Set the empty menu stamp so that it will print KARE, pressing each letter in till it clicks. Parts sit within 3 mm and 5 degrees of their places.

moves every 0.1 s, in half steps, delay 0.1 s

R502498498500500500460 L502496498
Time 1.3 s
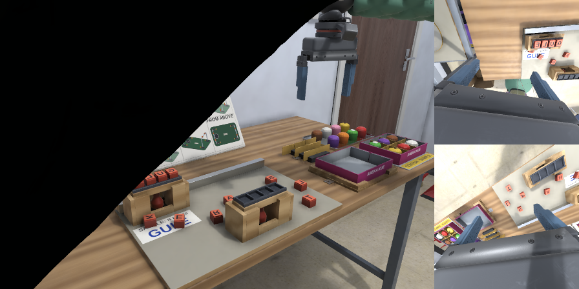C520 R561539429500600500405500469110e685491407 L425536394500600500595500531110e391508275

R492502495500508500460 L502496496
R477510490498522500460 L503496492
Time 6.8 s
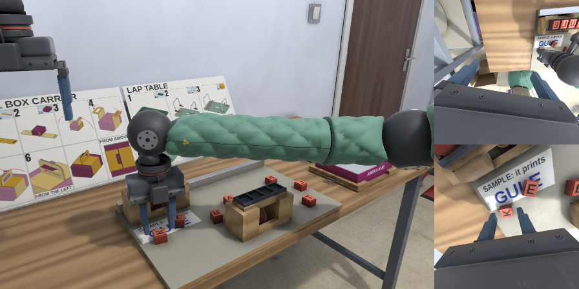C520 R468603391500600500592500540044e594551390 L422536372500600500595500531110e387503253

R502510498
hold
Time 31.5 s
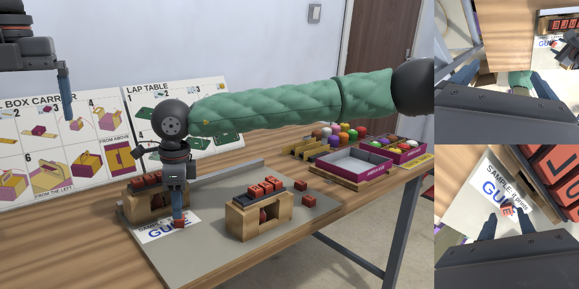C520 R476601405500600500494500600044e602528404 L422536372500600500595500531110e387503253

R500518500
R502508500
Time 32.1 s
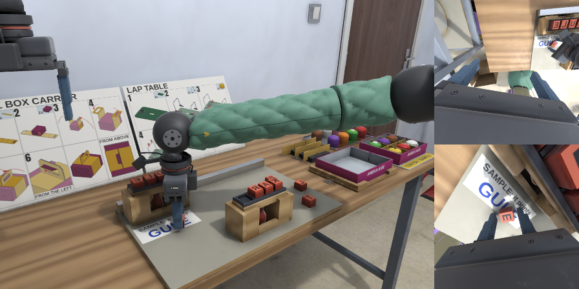C520 R476606405500600500494500600044e602531403 L422536372500600500595500531110e387503253

R502498500500500500460
R502496498502500500471
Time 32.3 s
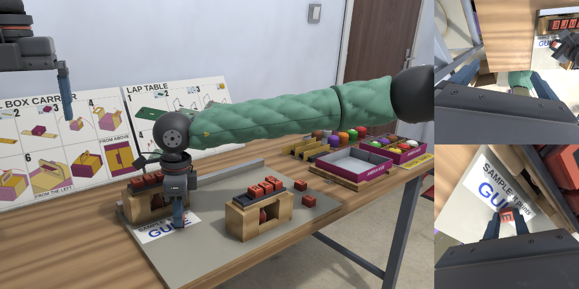C520 R476606405500600500494500600027e602531403 L422536372500600500595500531110e387503253

hold
hold
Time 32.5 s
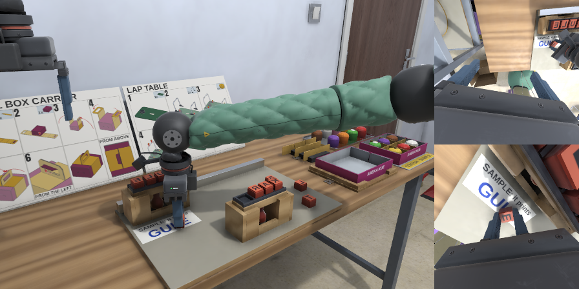C520 R476606405500600500494500600027e602531403 L422536372500600500595500531110e387503253

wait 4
R504490498
R508480499500502500500
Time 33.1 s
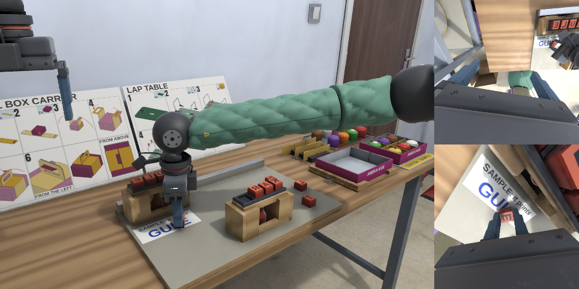C520 R476606405500600500494500600027e602531403 L422536372500600500595500531110e387503253

R518466497500512500500
R529456494500528500500
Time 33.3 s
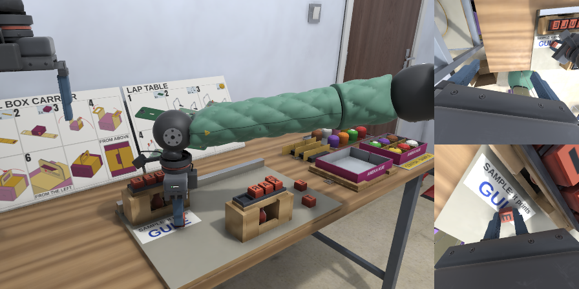C520 R477605405500600500494500600027e603530403 L422536372500600500595500531110e387503253

R537452493500556500500
R541456493498578500500
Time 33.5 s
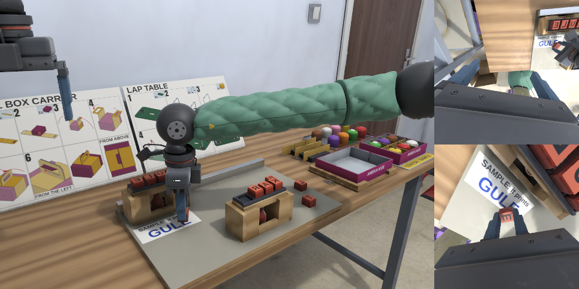C520 R479600405500600500504500600027e606529405 L422536372500600500595500531110e387503253

R543458493498590500500e530524496
R545458493500596500500
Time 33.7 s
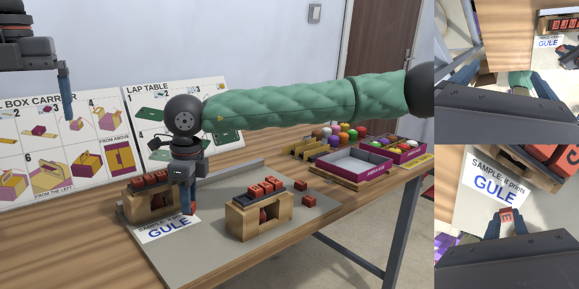C520 R484596404500600500531500595027e610529405 L422536372500600500595500531110e387503253

R545462491500596500500
R547462491500598500500
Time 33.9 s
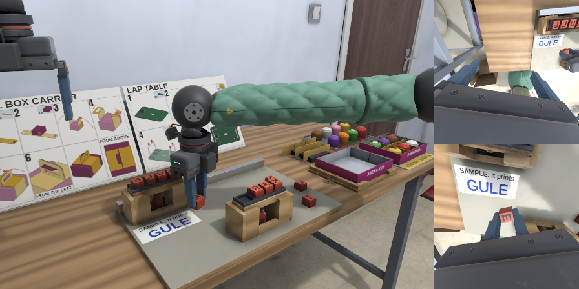C520 R488592403500600500563500578027e615532405 L422536372500600500595500531110e387503253

R549464490500598500500 L502496498
R551464492500600498500
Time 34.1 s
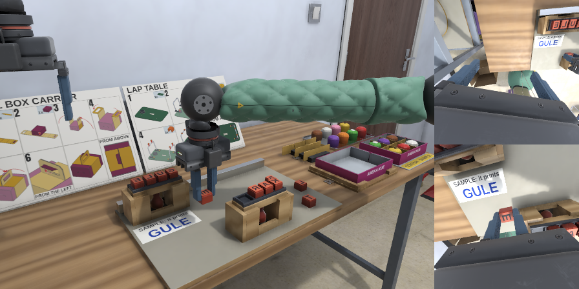C520 R493588403499600500586500551027e620534405 L422536372500600500595500531110e387503253

R551466492500598498500
R553470492500598500500
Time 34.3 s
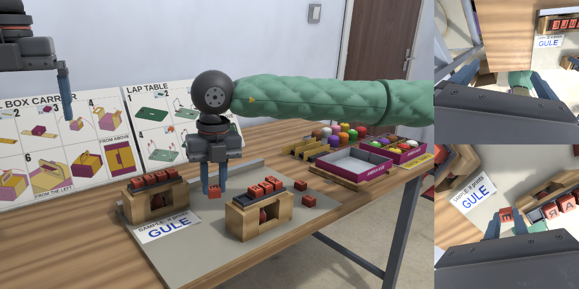C520 R498584402500600500599500516027e625537404 L422536372500600500595500531110e387503253

R553472492500598500500
R555478492498596500500
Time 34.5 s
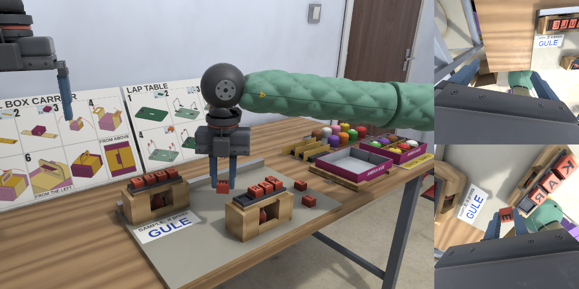C520 R503581401500600500598500480027e629540403 L422536372500600500595500531110e387503253

R547488491500584500500e530504500
R539498493500570500500e528494504
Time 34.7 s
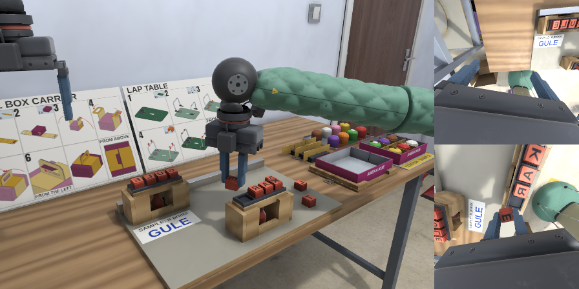C520 R509579400500600500585500448027e634544401 L422536372500600500595500531110e387503253

R522504496500548500500e510502499
R510508497498528500500
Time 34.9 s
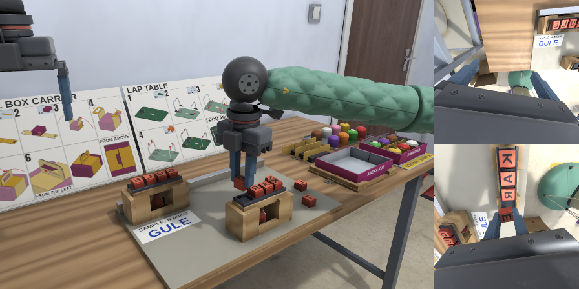C520 R513579400500600501568501427027e638542402 L422536372500600500595500531110e387503253

R504504498500512500500
R502500498500504500500
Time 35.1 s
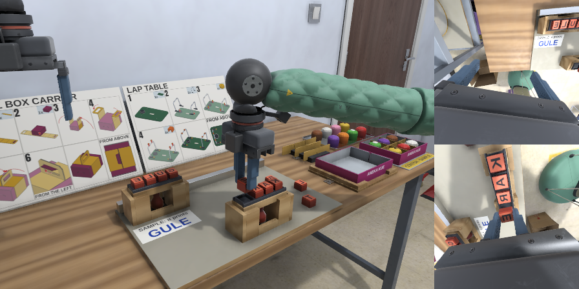C520 R514580399500600500559500420027e639544401 L422536372500600500595500531110e387503253

hold
hold
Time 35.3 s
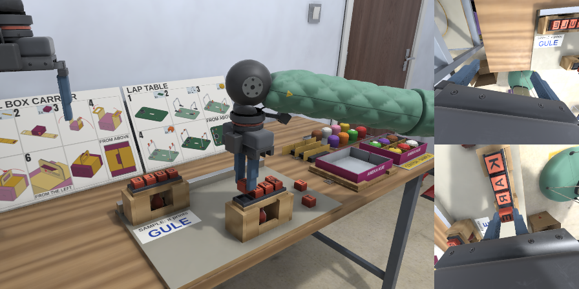C520 R514580399500600500558500418027e639544401 L422536372500600500595500531110e387503253

hold
R502510500
R502520500
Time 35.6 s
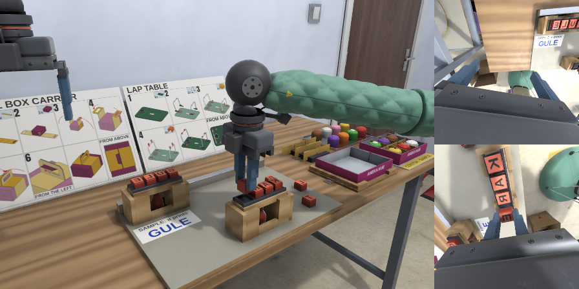C520 R514580399500600500558500418027e639544401 L422536372500600500595500531110e387503253

R502522498
R502518498
